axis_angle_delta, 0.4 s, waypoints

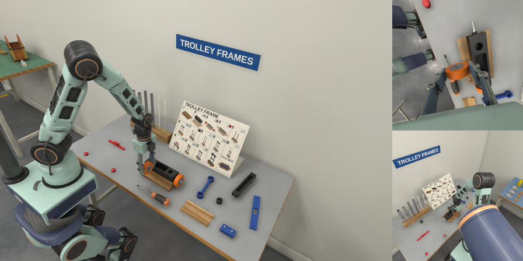R 333 -157 122, 0 -1 -100, 100 -1 0, 62. Base. Camera -267 -770 974, 69 41 -60, 54 -84 6

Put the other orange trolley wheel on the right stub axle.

position: 4.0 11.2 -0.3; rotation: 0.99 0.03 0.14 0.5; gripper: 5.1
